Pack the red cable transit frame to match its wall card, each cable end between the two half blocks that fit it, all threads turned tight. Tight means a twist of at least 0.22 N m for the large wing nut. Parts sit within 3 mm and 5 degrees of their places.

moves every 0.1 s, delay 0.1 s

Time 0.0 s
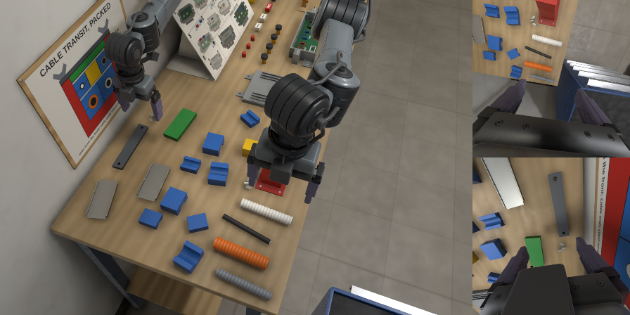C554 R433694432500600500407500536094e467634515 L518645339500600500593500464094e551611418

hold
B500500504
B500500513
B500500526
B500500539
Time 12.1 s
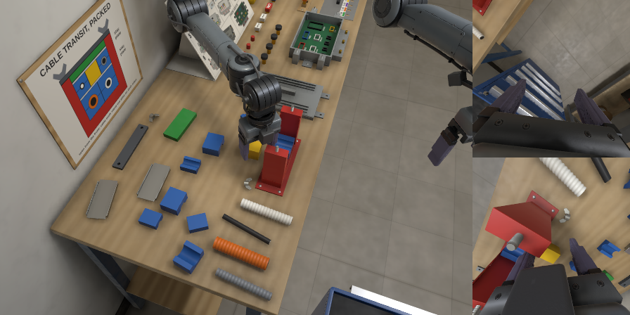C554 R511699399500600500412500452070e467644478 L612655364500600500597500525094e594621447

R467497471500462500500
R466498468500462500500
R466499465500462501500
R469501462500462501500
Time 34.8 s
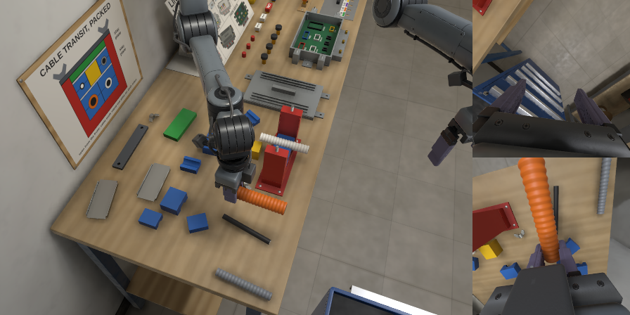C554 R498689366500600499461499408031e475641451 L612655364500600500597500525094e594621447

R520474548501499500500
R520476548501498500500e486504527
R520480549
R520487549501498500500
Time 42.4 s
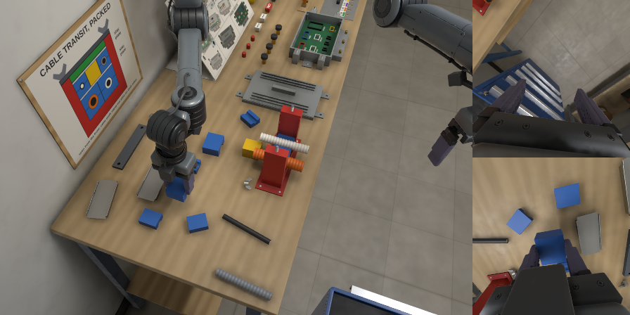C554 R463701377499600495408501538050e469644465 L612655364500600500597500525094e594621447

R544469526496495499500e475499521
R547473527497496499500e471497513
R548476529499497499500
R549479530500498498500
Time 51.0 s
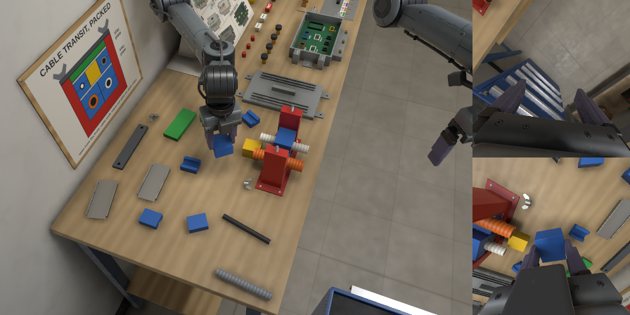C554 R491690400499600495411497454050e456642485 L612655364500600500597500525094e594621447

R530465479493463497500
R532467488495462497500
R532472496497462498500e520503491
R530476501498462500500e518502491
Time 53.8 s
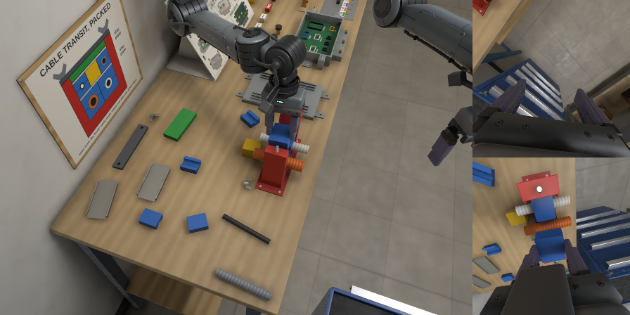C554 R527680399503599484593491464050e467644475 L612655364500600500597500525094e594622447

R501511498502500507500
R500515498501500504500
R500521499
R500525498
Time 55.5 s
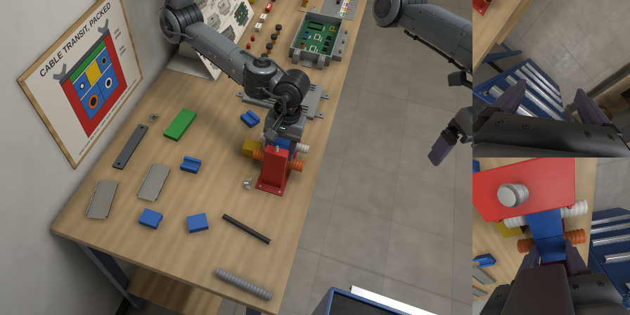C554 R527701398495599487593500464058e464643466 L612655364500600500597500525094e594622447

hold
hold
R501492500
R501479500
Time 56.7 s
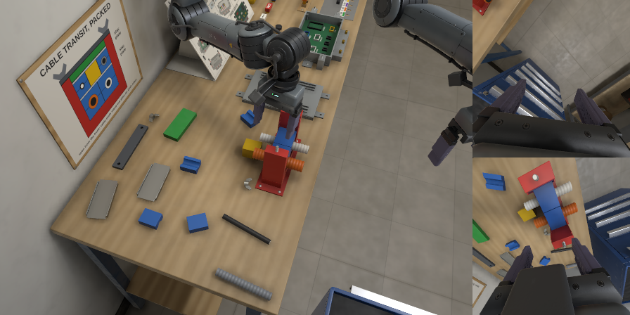C554 R517672397492599491575500434078e468644470 L612655364500600500597500525094e594621447

R462515497501538499500
R462518497501538499500
R463517496501538499500
R463517496500538499500
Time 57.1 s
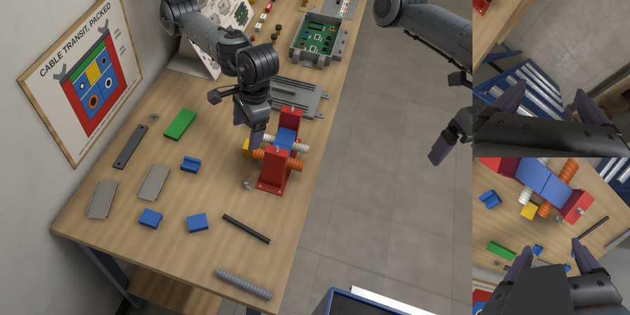C554 R500679396491600498526500403078e462644475 L612655364500600500597500525094e594621447

R463517497500538499500
R463518497500538499500
R464517496499537498500
R464517496499537498500
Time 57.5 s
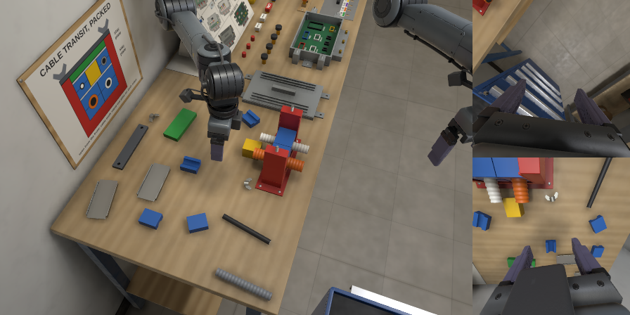C554 R484687395494600502468500405078e460643479 L612655364500600500597500525094e594621447

R464517496499538499500
R464517496499538499500
R463517495499537499500
R463517495499537500500
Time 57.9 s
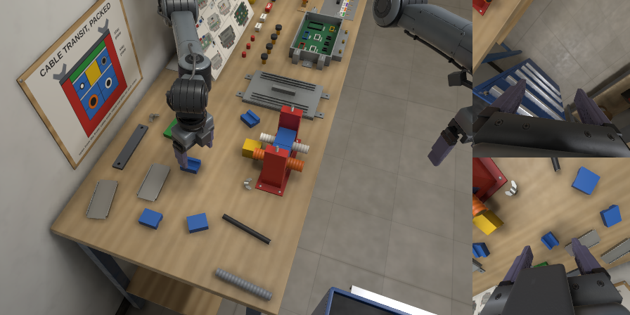C554 R470694394497600503426500433078e462643481 L612655364500600500597500525094e594621447

R464516495498537500500
R464517495498537500500
R464517495498537500500
R464516495498536500500
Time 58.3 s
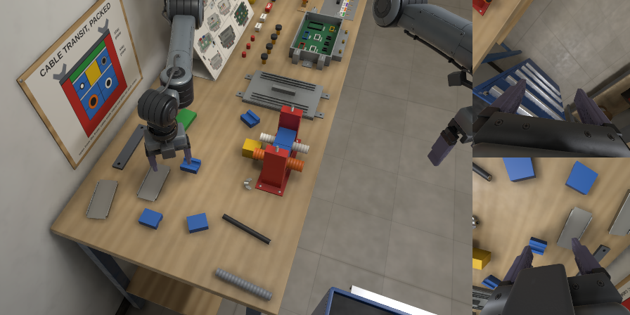C554 R452702391500600502400500491078e467644478 L612655364500600500597500525094e594621447

R469514496499532500500
R476511497499524501500
R485506498499515501500
hold
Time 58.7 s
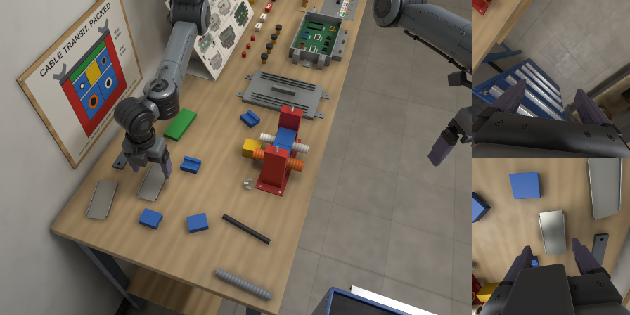C554 R441707390500600500404500529078e470644473 L612655364500600500597500525094e594621447

hold
hold
R500500500500500500500
R500505499
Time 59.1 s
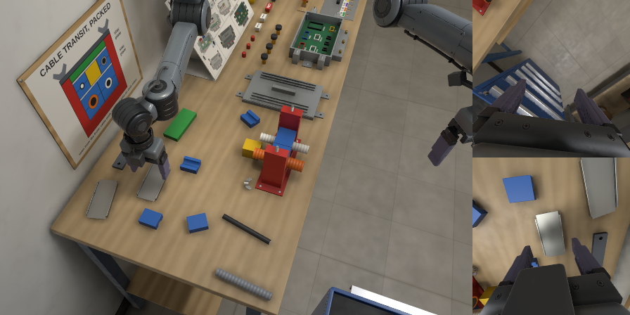C554 R441707390500600500404500530078e470644473 L612655364500600500597500525094e594621447

R500514499
R500520500
R499524500
R500523499
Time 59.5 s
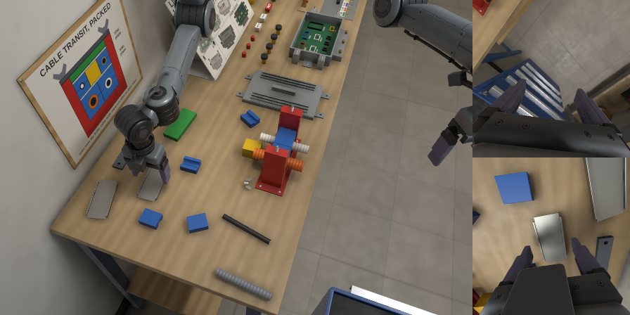C554 R440715390500600500405500530078e474644470 L612655364500600500597500525094e594621447

R500519500
R500512500e507500493
hold
hold
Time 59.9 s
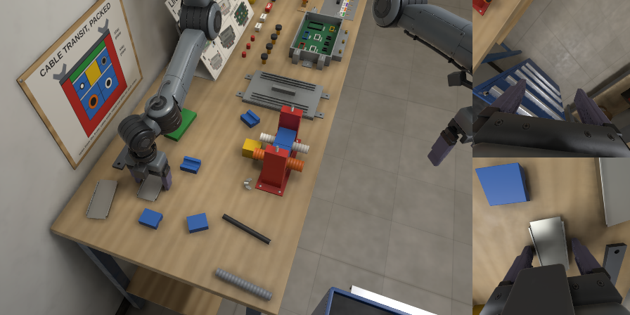C554 R440721390500600500405500530078e476644467 L612655364500600500597500525094e594622447

hold
hold
R500500500500500500460
R500500500500500500460
R500500500500500500460
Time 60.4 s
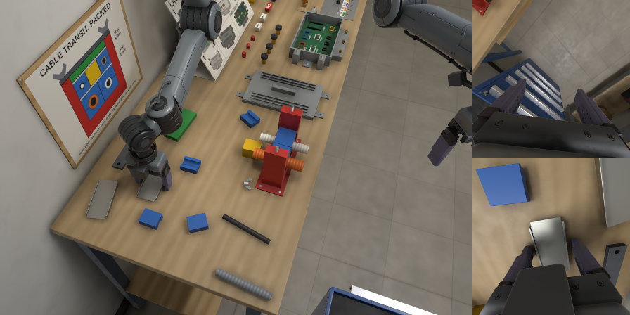C554 R440721390500600500405500530077e477644467 L612655364500600500597500525094e594622447

R500500500500500500460
R500500500500500500460
R500500500500500500490
R501493500500499500490
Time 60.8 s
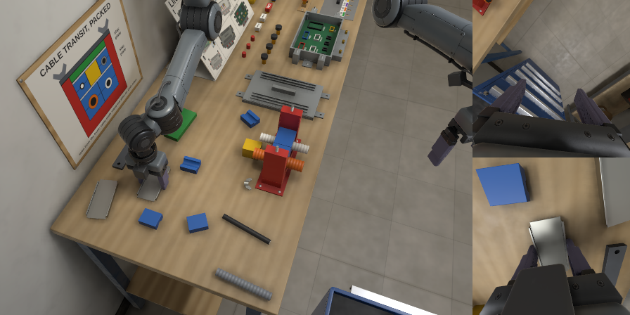C554 R440721390500600500405500530057e477644467 L612655364500600500597500525094e594622447

R501480500500498500490
R508471501500491501500
R521468504500479501500
R531472507501469501500
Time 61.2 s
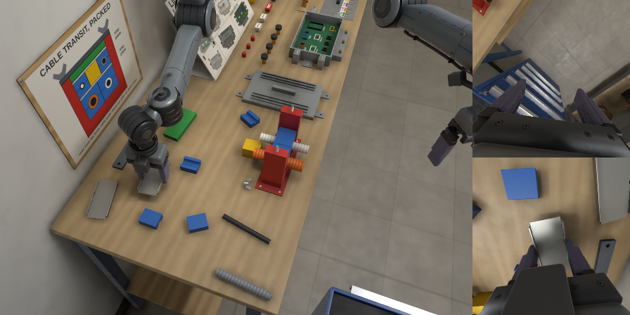C554 R445710391499600500401499514057e471644474 L612655364500600500597500525094e594622447

R535479508501465501500
R537483507501464501500
R538484507500463501500
R537484507500463501500
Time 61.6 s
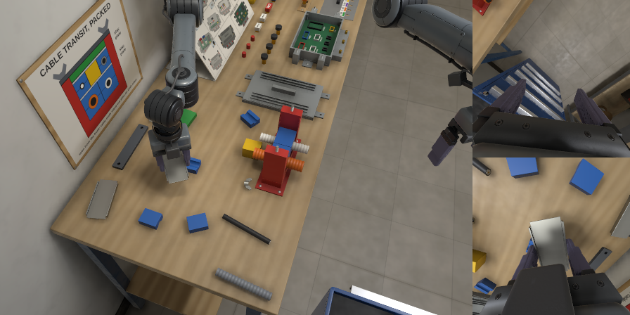C554 R461701394496600499408497460057e464644483 L612655364500600500597500525094e594622447

R536485507500463501500
R536485506500463501500
R537484506500463501500
R537484506499463501500
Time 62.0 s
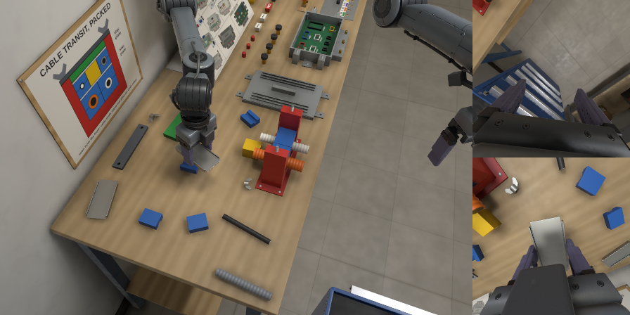C554 R477695397495600497445495417057e459643486 L612655364500600500597500525094e594622447

R537484506499464500500
R538484506499463500500
R538483505499463500500
R537483506499464500500
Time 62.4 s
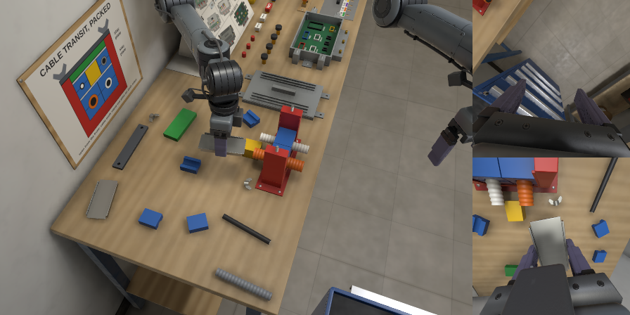C554 R492689399497600494491493401057e458643486 L612655364500600500597500525094e594622447

R538484507499464500500e505501494
R538485507498463500500e507501493
R537484506498463500500
R538484507499464499500
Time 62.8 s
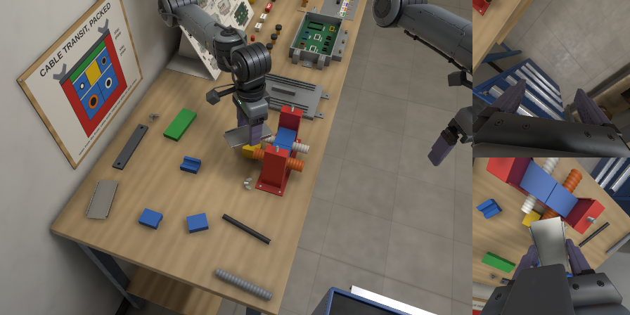C554 R508682402501600490546491412057e461643483 L612655364500600500597500525094e594621447

R539484507499464499500
R538486506499464499500
R535492506499466499500
R527502505499474499500
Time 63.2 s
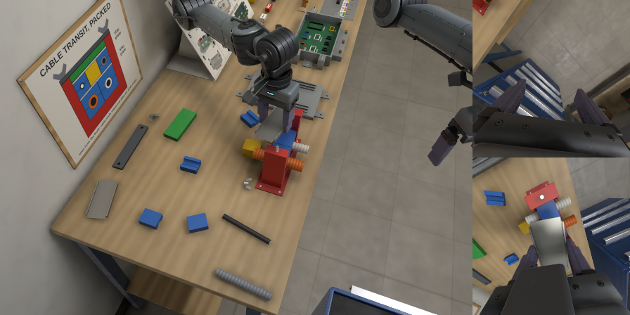C554 R525676404507599491585489449057e470644481 L612655364500600500597500525094e594622447

R513515503500488500500
R502517501500497500500
R499509500
hold
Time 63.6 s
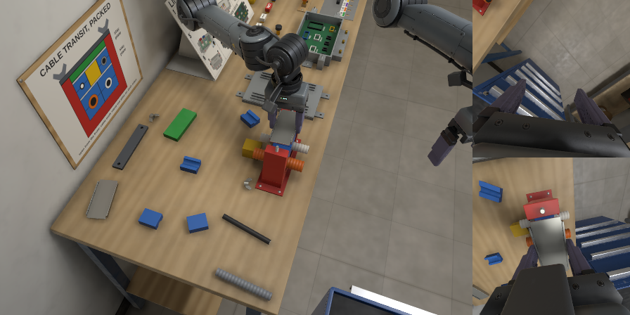C554 R530681405509599492593489465057e473644481 L612655364500600500597500525094e594622447

hold
hold
R499503500
R499507500
R500506501
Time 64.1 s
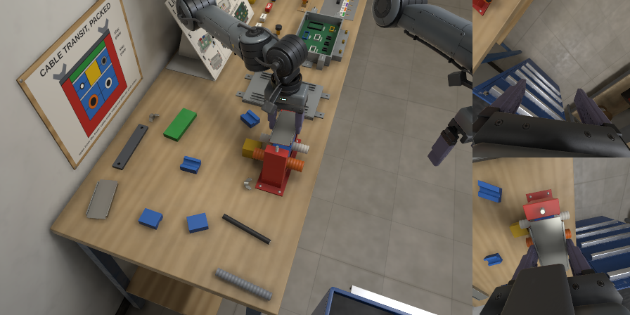C554 R530682405509599492593489465057e473644481 L612655364500600500597500525094e594622447

R501502502
R501503501502500499500
R500505500503500499500
R500505500503500499500
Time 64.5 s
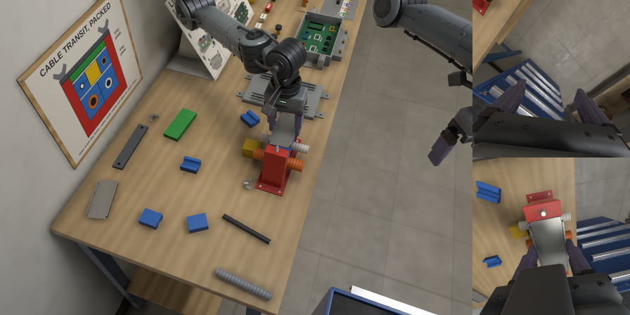C554 R530684406510599494593489465057e474644482 L612655364500600500597500525094e594622447

R499504500
R498502500
R498501500
R498503500501500502500
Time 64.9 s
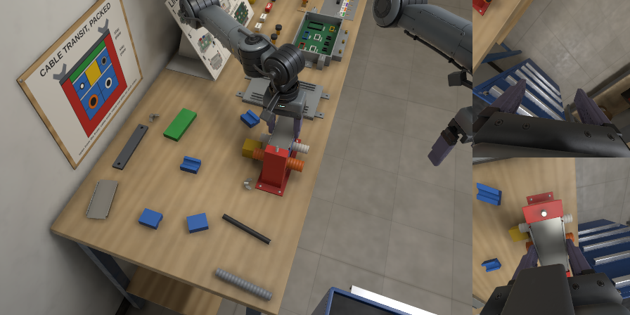C554 R530686406510599495593489464057e475644483 L613655364500600500597500525094e594622447

R499506500502500504500
R499509500502500504500
R499512500
R499517500500500501500
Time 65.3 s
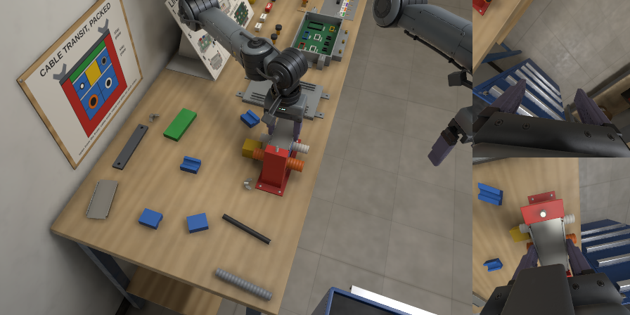C554 R530688406507600498593493464057e475644480 L612655364500600500597500525094e594622447

R499520500
R499516500
R499511500
R499508500
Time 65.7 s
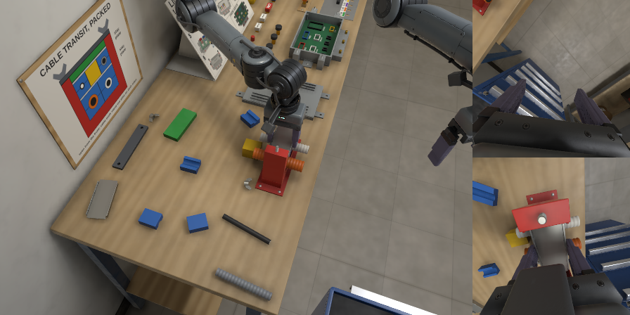C554 R530696406506600498593494464057e472644478 L612655364500600500597500525094e594622447

R499505500
R500503500
R501502500500500501500
R501502500501500503500
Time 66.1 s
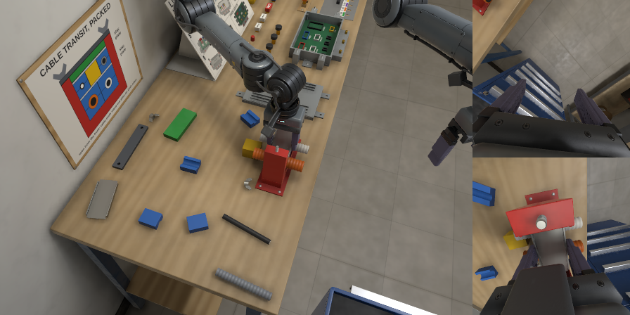C554 R530699406506600498593494464057e472644478 L612655364500600500597500525094e594622447

R500502500502500505500
R500502499501500504500
hold
R500501500
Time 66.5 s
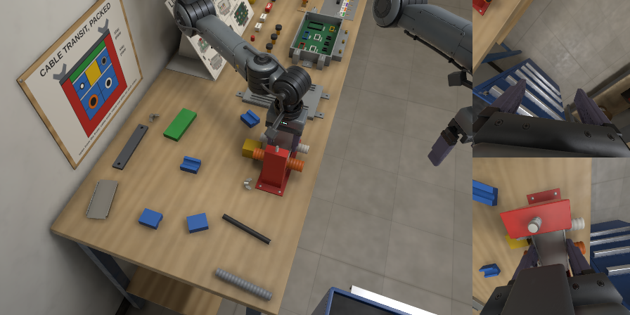C554 R530699406500600500593500464057e472644474 L612655364500600500597500525094e594622447

hold
R500501500500500500513
hold
hold
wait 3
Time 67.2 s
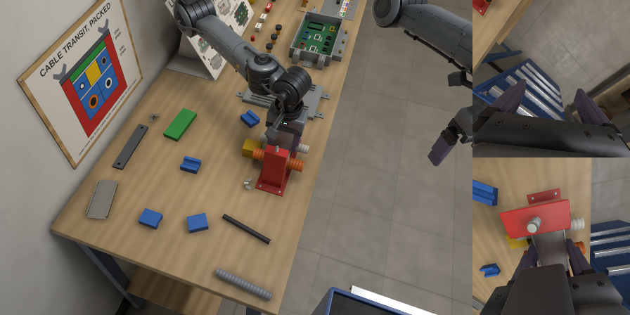C554 R530699406500600500593500464065e472644474 L612655364500600500597500525094e594622447

R500498500
R498487500497499501500
R495473500493499503500
R485461501486499505500
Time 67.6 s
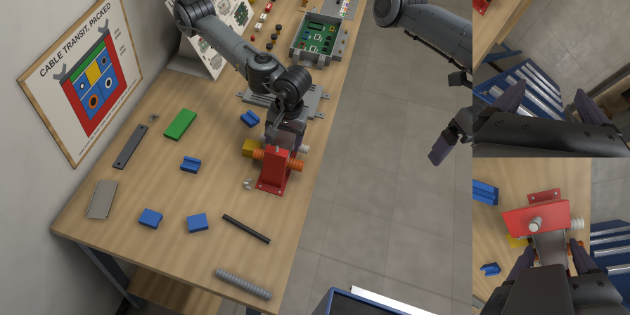C554 R530697406499600498593500464070e471644474 L613655364500600500597500525094e594622447

R476454504481499507500
R468453509486499505500e448491488
R464456511e468494512
R459467508504499499500e496499542
